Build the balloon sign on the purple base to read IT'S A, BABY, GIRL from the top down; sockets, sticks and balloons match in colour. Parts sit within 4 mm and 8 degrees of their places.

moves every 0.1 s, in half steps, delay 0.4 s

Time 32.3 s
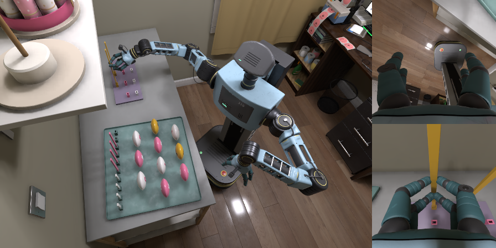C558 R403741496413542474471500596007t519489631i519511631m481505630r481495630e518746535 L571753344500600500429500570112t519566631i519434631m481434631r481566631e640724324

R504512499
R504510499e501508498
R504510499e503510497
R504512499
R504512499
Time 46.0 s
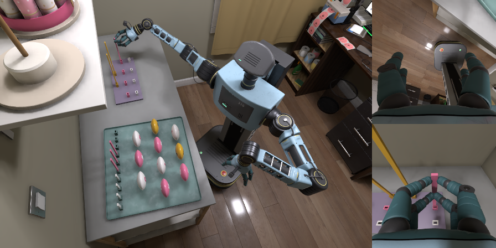C558 R402740547413542474471500596007t519490631i519513631m481506630r481495630e514748533 L571753344500600500429500570112t519566631i519434631m481434631r481566631e640724324

R502502501
R502506501
R502508501
R502510500
R502512500
R502512500
R504510501
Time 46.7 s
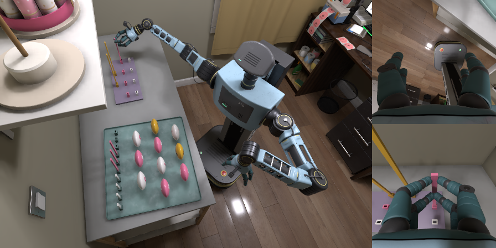C558 R402741547413543474471500596007t519490631i519513631m481506630r481495630e514748533 L571753344500600500429500570112t519566631i519434631m481434631r481566631e640724324

R504510501
R504512501
R504512501
R504512501
R504510501
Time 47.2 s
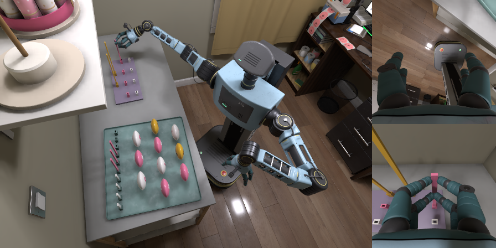C558 R402744547413543473471501596007t519490631i519513631m481506630r481495630e515749533 L571753344500600500429500570112t519566631i519434631m481434631r481566631e640724324

R502510501t500508497i500488496m500490495r500511495
Rt500502499i500497499m500497499r500503499
Rt500499500i500501500m500501500r500499500
Rt500496500i500503500m500503500r500497500
Rt500495500i500505500m500506500r500494500
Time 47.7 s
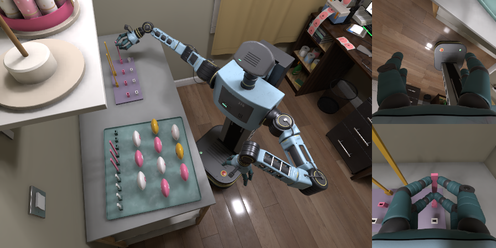C558 R403747547413543474471500596007t519490631i519513631m481506630r481495630e516750533 L571753344500600500429500570112t519566631i519434631m481434631r481566631e640724324

Rt500492500i500508499m500510500r500490500
Rt500495500i500504499r500490500
Ri500501500m500507500
hold
hold
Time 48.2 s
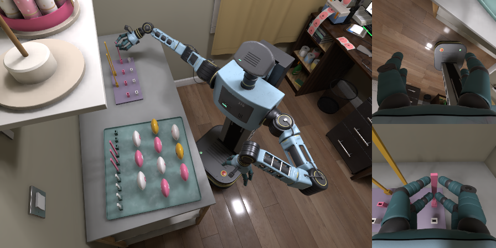C558 R402748547413543474471501596015t519486631i519517631m481510630r481490630e516750533 L571753344500600500429500570112t519566631i519434631m481434631r481566631e640724324

Ri500499500
R504498501t500498500i500501500m500502500r500498500
R513498501
R520498505
R527498510
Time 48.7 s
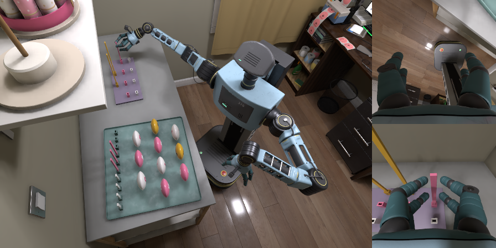C558 R402748547414543474471501596022t519482631i519519631m481518631r481482631e516750533 L571753344500600500429500570112t519566631i519434631m481434631r481566631e640724324

R531498509e518514499
R531494500e520514499
R529488484501500496500e519508501
R525478461502498491500
R521472435501498489500
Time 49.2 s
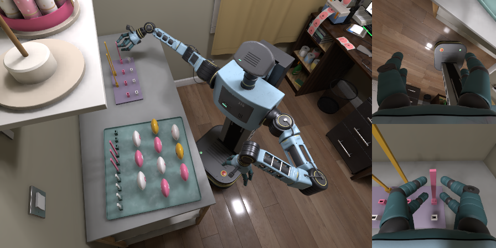C558 R406748549413543474471500596024t519480631i519520631m481520631r481480631e518751533 L571753344500600500429500570112t519566631i519434631m481434631r481566631e639724324

R514470408501496489500
R509472388501498489500e505492505
R506476375502498491500e499494502
R506480369e494494501
R508486366501498496500e492492502
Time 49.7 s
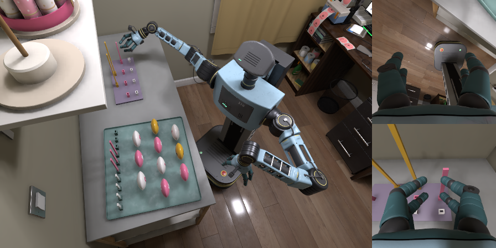C558 R411745541416547474471501596024t519480631i519520631m481520631r481480631e522752534 L571753344500600500429500570112t519566631i519434631m481434631r481566631e640724324

R509490364e486488501
R511492363501500498500e477486500
R511494363e471484499
R513496365500502500500e464480497
R513500365e457476494
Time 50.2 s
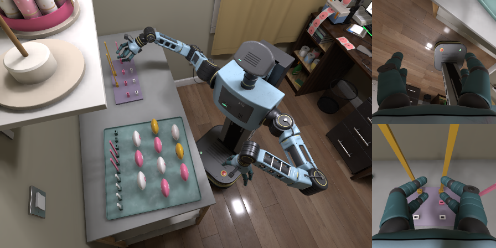C558 R412740513419552474470501596024t519480631i519520631m481520631r481480631e523750535 L571753344500600500429500570112t519566631i519434631m481434631r481566631e639724324

R515502364e448474488
R515502364e438466485
R518502366499502502500e433460480
R520504365e425452471
R520506367499502504500
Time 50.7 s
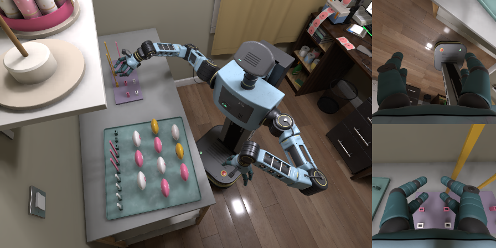C558 R413740483419553476472500596025t519480631i519520631m481520631r481480631e516746535 L571753344500600500429500570112t519566631i519434631m481434631r481566631e639724324

R520508367
R522508367499502504500
R524508366
R524510366497502505500
R524510366
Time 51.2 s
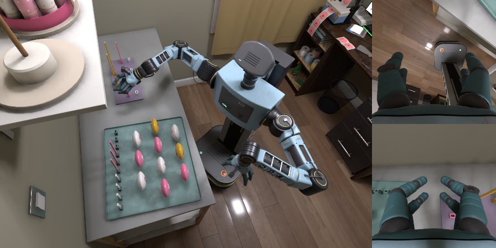C558 R417741452417551477474500596025t519480631i519520631m481520631r481480631e500737530 L571753344500600500429500570112t519566631i519434631m481434631r481566631e640724324

R526510366497502505500e433422381
R526510368497502505500e445430370
R528510367497502505500e457438362
R531510368499502504500
R531510370499500504500
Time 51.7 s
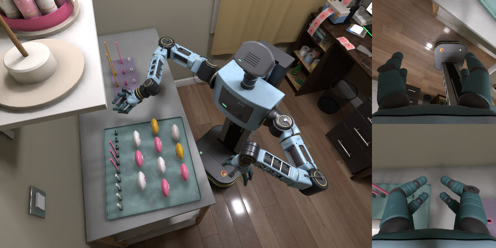C558 R421744423415549479475500597025t519480631i519520631m481520631r481480631e481719513 L571753344500600500429500570112t519566631i519434631m481434631r481566631e640724324

R531510379497500505500
R528508392497500505500
R525506409497500505500
R517504438
R510502465499500502500
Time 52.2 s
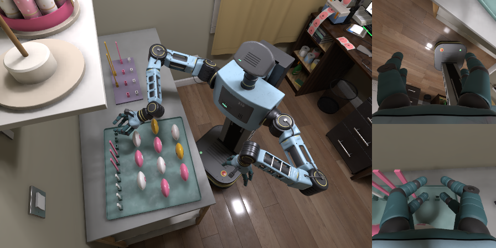C558 R426747393413545480478500597025t519480631i519520631m481520631r481480631e472706482 L571753344500600500429500570112t519566631i519434631m481434631r481566631e640724324

R505498486
hold
hold
hold
R500500502
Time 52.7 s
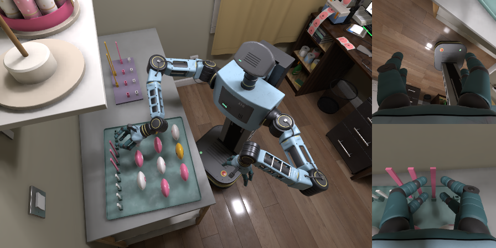C558 R430748377412543480478500598025t519480631i519520631m481520631r481480631e472706462 L571753344500600500429500570112t519566631i519434631m481434631r481566631e640724324

hold
R499500504
R499500504
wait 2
R498500500
R485504500
R472510497i500499500m500501500
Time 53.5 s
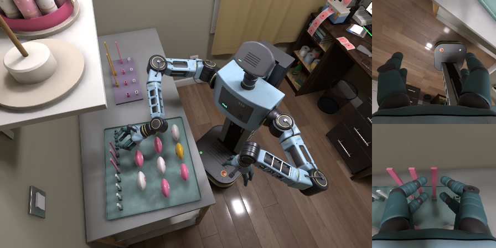C558 R430748377412542480478500598025t519480631i519520631m481520631r481480631e472706462 L571753344500600500429500570112t519566631i519434631m481434631r481566631e640724324

R466512494t500503499i500494498m500495499r500505499
R468510496t500502500i500498500m500498500r500502500
R479506497t500504499i500494498m500494499r500505499
R492502500500500500500t500499501i500501501m500501501r500499501
R499500502t500503499i500494498m500494498r500506498
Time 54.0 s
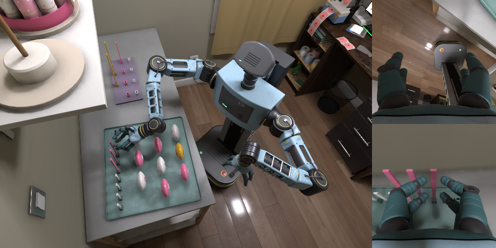C558 R427749376412542480478500598024t519480631i519520631m481520631r481480631e472707462 L571753344500600500429500570112t519566631i519434631m481434631r481566631e640724324

Rt500503501i500498501m500498501r500502501
Ri500497501m500497501r500503501
Rt500503500i500498501m500498501r500502501
Rt500505500i500497501m500496501r500503501
Rt500505500i500496500m500495500r500505500
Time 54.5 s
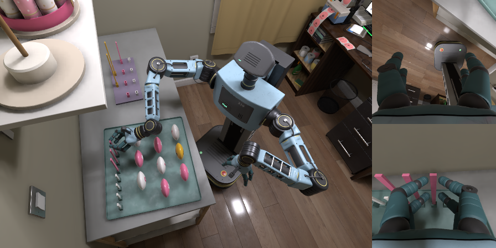C558 R423751376412542480478500598016t519483630i519515630m481515630r481485630e472708461 L571753344500600500429500570112t519566631i519434631m481434631r481566631e640724324

Rt500499500i500500501m500495500
Ri500500499m500495500r500505500
Ri500500499m500495500r500505500
Rm500496500r500505500
Rt500503499i500494498m500497498r500503498
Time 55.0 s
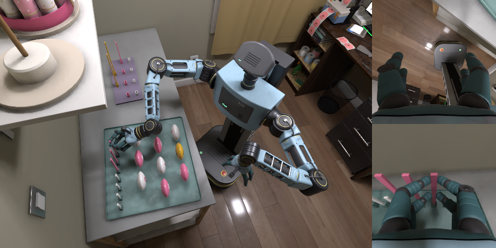C558 R423751376412542480478500598009t519488631i519513632m481510631r481489631e472708461 L571753344500600500429500570112t519566631i519434631m481434631r481566631e640724324

Rt500508498i500487496m500490495r500509495
Rt500512495i500482492m500484491r500515491
Rt500512495i500482492m500484491r500516491
hold
Rr500515492
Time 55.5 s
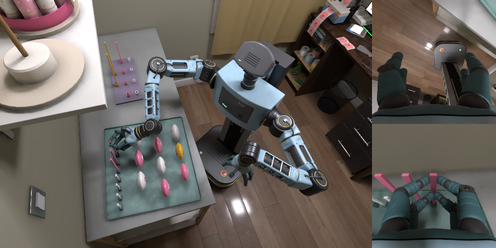C558 R423751376412543480478500598010t519486631i519512631m481507631r481493631e472708461 L571753344500600500429500570112t519566631i519434631m481434631r481566631e640724324

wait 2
R500486502e503490497
R500474502
R502460500
R502454500
R501454504
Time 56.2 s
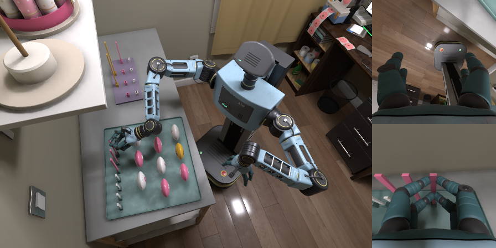C558 R423751376412543480478500598007t519488630i519510631m481505630r481494630e472708461 L571753344500600500429500570112t519566631i519434631m481434631r481566631e640724324

R500458515
R497464538500498500500
R494468565
R490472593500496500500
R487476613500496500500
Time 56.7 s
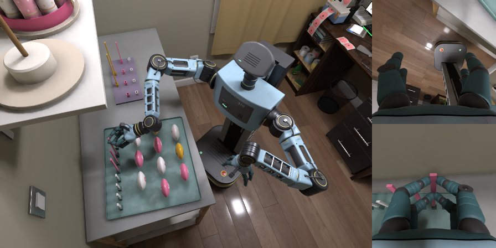C558 R423742376412543480478500598007t519488630i519510631m481505630r481494630e473704462 L571753344500600500429500570112t519566631i519434631m481434631r481566631e640724324

R486482625500496500500
R486486633500496498500
R487490637501496498500
R487492637501496498500
R487492637502496500500
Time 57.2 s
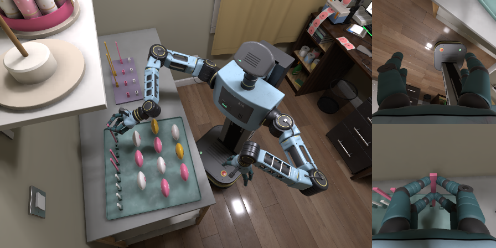C558 R421736393412543478476500597007t519488630i519510631m481505630r481494630e472704478 L571753344500600500429500570112t519566631i519434631m481434631r481566631e640724324

R487494637500496500500
R488496639500496500500
R488496639e582594587
R488498639502498500500e586594571
R487498635e584588553
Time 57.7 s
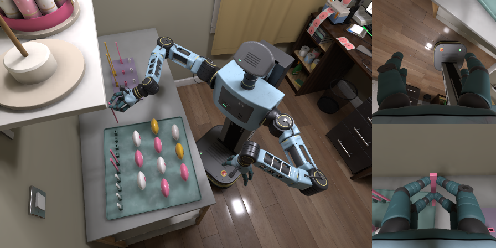C558 R419734422414544475472500596007t519488630i519510631m481505630r481494630e479715509 L571753344500600500429500570112t519566631i519434631m481434631r481566631e640724324

R487500635500498500500
R487502635
R487504637e579556526
R487504637e568546518
R487506637e561538512
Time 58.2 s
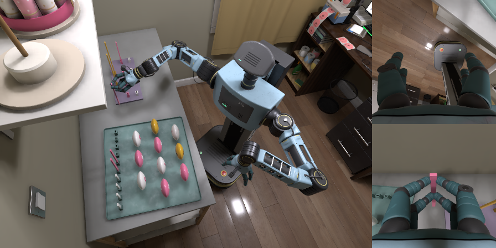C558 R416733453415544472469500595007t519488630i519510631m481505630r481494630e498736528 L571753344500600500429500570112t519566631i519434631m481434631r481566631e640724324

R487508635e551528508
R487510635e545522505
R488512631500504502500e536518503
R488512625e525514502
R490512616500506502500e519510501
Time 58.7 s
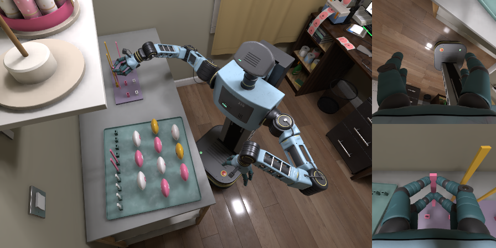C558 R413734483415544471468501595007t519488630i519510631m481505630r481494630e515748533 L571753344500600500429500570112t519566631i519434631m481434631r481566631e640724324

R490510601e510506499
R493508586500504502500e506504499
R494506559
R499502535
R500500516
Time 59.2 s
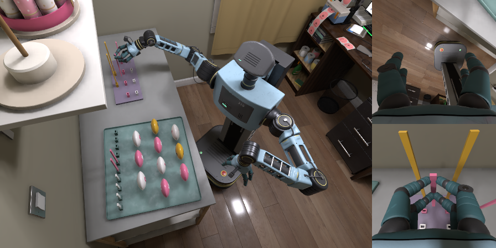C558 R410737511414543473470501595007t519488630i519510631m481505630r481494630e522752534 L571753344500600500429500570112t519566631i519434631m481434631r481566631e640724324

hold
hold
hold
hold
hold
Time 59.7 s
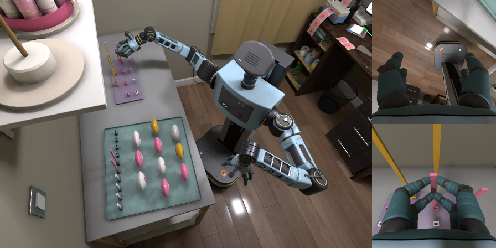C558 R408739522413543474471500596007t519488630i519510631m481505630r481494630e523752534 L571753344500600500429500570112t519566631i519434631m481434631r481566631e640724324

R503496497
hold
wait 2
R508506508
R510512516500500502500
R510512516
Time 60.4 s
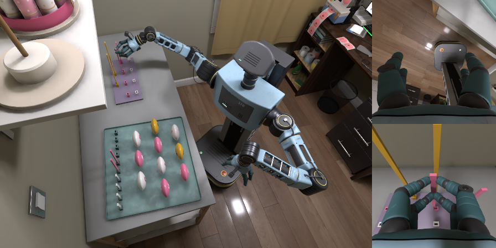C558 R408738521413543474471500596007t519488630i519510631m481505630r481494630e523752534 L571753344500600500429500570112t519566631i519434631m481434631r481566631e640724324

hold
hold
hold
hold
R502502500
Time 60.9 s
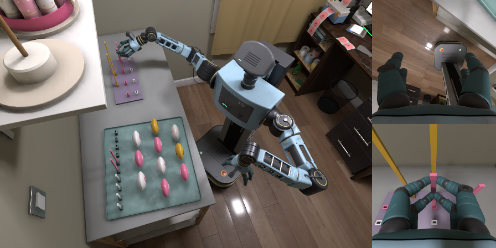C558 R410740523413542474471500596007t519488630i519510631m481505630r481494630e524753534 L571753344500600500429500570112t519566631i519434631m481434631r481566631e640724324

R502506500
R502510500
R502512500
R502512501
R504512501t500510496i500482491
R504512499
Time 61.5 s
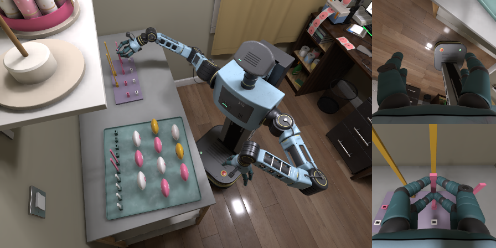C558 R409741523413542474471500596007t519488630i519510631m481505630r481494630e525753534 L571753344500600500429500570112t519566631i519434631m481434631r481566631e640724324

R503512497
R503512497e501510496
R504512499
R502512500
R502512500
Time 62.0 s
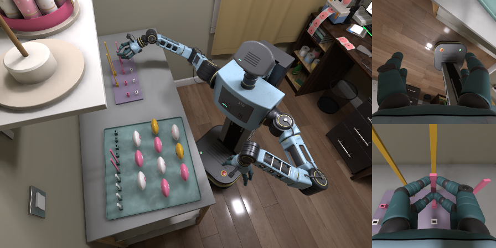C558 R410744523413542474472500596007t519488630i519510631m481505630r481494630e526754534 L571753344500600500429500570112t519566631i519434631m481434631r481566631e640724324

R502510501t500507498i500488495m500490495r500510495
R502506501t500502500i500497499m500498499r500502499
Rt500499500i500502500m500502500r500498500
Rt500497500i500504500m500504500r500496500
Rt500494500i500506500m500508500r500492500
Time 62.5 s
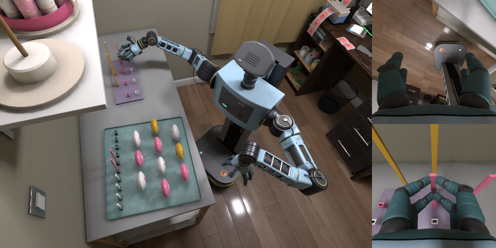C558 R410747523413542474471500596007t519488630i519510631m481505630r481494630e527756533 L571753344500600500429500570112t519566631i519434631m481434631r481566631e640724324

Rt500493500i500507500m500510501r500491501
Rt500497500i500505500m500509501r500492501
hold
Rr500497500
Rt500501500r500498500
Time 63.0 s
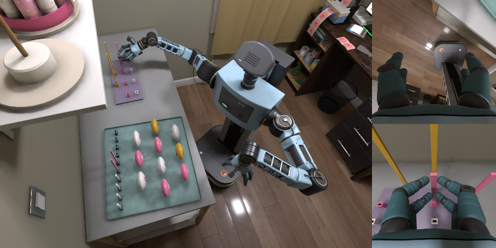C558 R410748523413542474471500596016t519483631i519515631m481511630r481489630e527756533 L571753344500600500429500570112t519566631i519434631m481434631r481566631e640724324

Rm500501500
hold
hold
hold
hold
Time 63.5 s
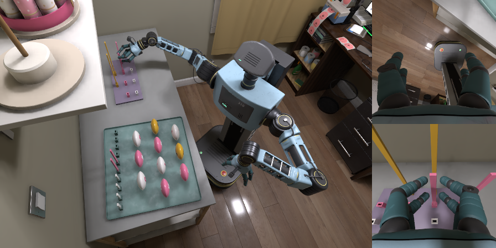C558 R410748523413542474471500596021t519481631i519519631m481518631r481482631e527756533 L571753344500600500429500570112t519566631i519434631m481434631r481566631e640724324

hold
R511498501t500498500i500501500m500502500r500498500
R520498505
R527500508t500499500
R527500508
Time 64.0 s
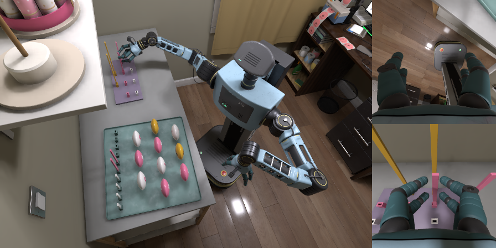C558 R410748523413542474471500596021t519481631i519519631m481518631r481482631e527756533 L571753344500600500429500570112t519566631i519434631m481434631r481566631e640724324

R524490506
R522474507e506500500
R522454507e499492504
R520442507e494486508
R517446504e492484508
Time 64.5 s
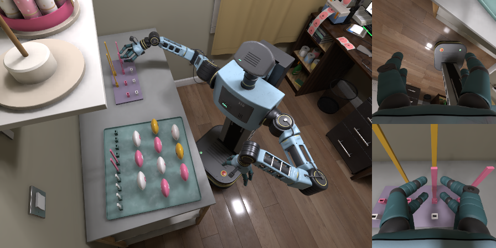C558 R414748524413542474472500596024t519480631i519520631m481520631r481480631e530757533 L571753344500600500429500570112t519566631i519434631m481434631r481566631e639724324

R513460501
R508478500
hold
hold
hold
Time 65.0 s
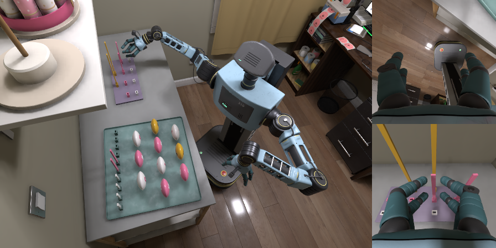C558 R418739525413542474471500596023t519480631i519520631m481520631r481480631e531755534 L571753344500600500429500570112t519566631i519434631m481434631r481566631e639725324

B500501500
B504507500
R502498500 B510518499
B517531499
B522542499
B526549498
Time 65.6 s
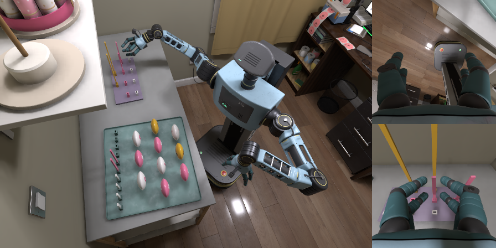C558 R418737525413542474471500596023t519480631i519520631m481520631r481480631e530755534 L571753344500600500429500570112t519566631i519434631m481434631r481566631e640724324

B528553498
B528553498
B526548498
B522541498
B516531499
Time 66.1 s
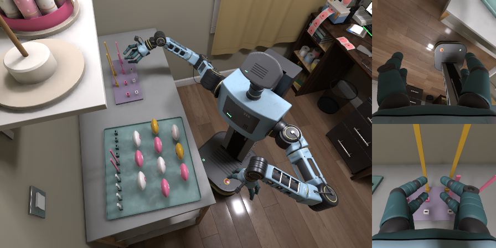C558 R425737507413542475472500596023t519480631i519520631m481520631r481480631e537755516 L577753325500600500429500571112t519566631i519434631m481434631r481566631e645724305

B510519500
R500502508
hold
hold
hold
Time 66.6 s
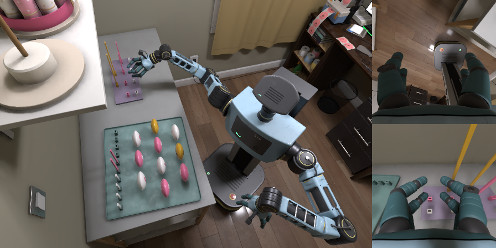C558 R433736481413542475473499596023t519480631i519520631m481520631r481480631e545755490 L584753298500600501430500571112t519566631i519434631m481434631r481566631e652724278

hold
hold
hold
hold
R501500471
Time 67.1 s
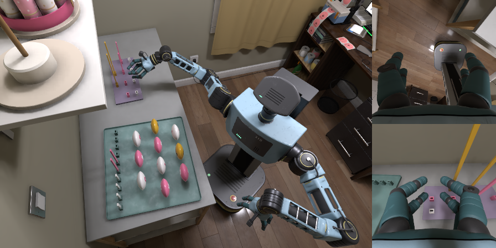C558 R433737481413542475472500596023t519480631i519520631m481520631r481480631e545755488 L584753298500600500430500571112t519566631i519434631m481434631r481566631e652724277

R498500436501500498500
R496500402501500496500e490494502
R495502384501500496500e480490501
R497504373501500496500e471490501
R497504367e463484501
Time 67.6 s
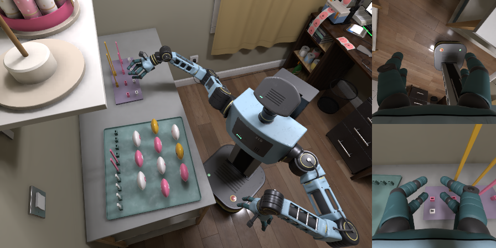C558 R433737479413542475473500596023t519480631i519520631m481520631r481480631e546755488 L584753298500600500430500571112t519566631i519434631m481434631r481566631e652724277

R497506365501500498500e455480501
R499506364500500498500e446476497
R501510364500500498500e436472493
R501510366e429468487
R501512366500502500500e422460485
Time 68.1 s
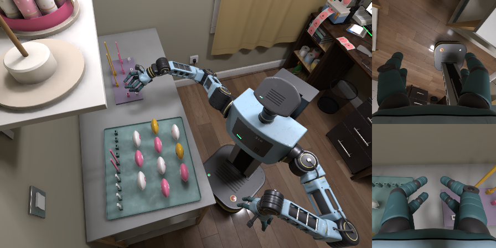C558 R432738454414545476473499596023t519480631i519520631m481520631r481480631e541752489 L584753297500600500430500571112t519566631i519434631m481434631r481566631e652725277

R503512365e414450476
R505514365498502500500e407440468
R506514367498502500500
R506516367499502502500
R506516367499502502500
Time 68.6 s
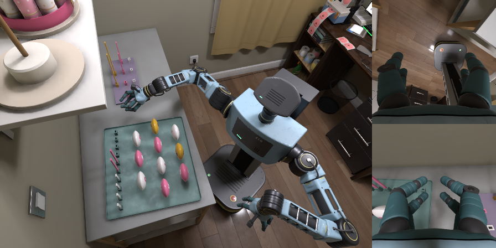C558 R430740424414546477474499597023t519480631i519520631m481520631r481480631e526745487 L584753297500600500430500571112t519566631i519434631m481434631r481566631e652724277

R508518366499502502500
R510518368499502502500
R510518378499502502500
R511514394497500503500
R510510423497500503500
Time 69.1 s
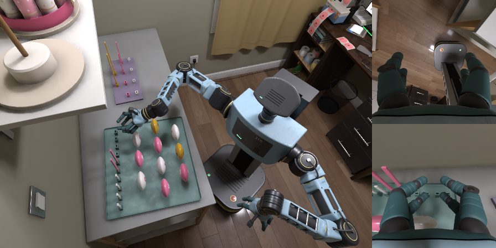C558 R431744394413545479477499597023t519480631i519520631m481520631r481480631e505729476 L584753297500600500430500571112t519566631i519434631m481434631r481566631e652725277

R507506455
R503502481
hold
R502498500500500500500
hold
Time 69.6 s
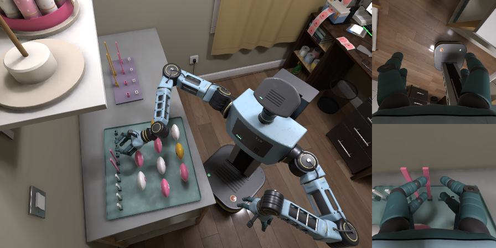C558 R432748368412543480478500598023t519480631i519520631m481520631r481480631e490713455 L584753297500600500430500571112t519566631i519434631m481434631r481566631e652725277

hold
R487504499
R474508494i500499500m500498499r500501500
R465510492t500504499i500494498m500493498r500506498
R467510492t500500501i500499500m500499500r500501500
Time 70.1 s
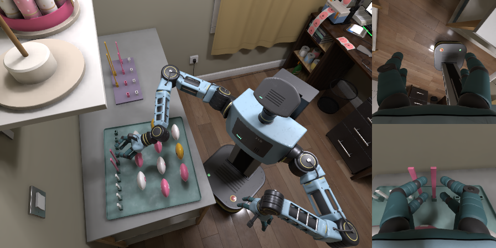C558 R432748366412543480478500598023t519480631i519520631m481520631r481480631e489712452 L584753297500600500430500571112t519566631i519434631m481434631r481566631e653725277

Rt500504499i500494498m500493498r500507498
R492500500t500499501i500502501m500501501r500499501
Rt500501500i500501501
Rt500504500i500498501m500498501r500503501
Rt500505500m500496501
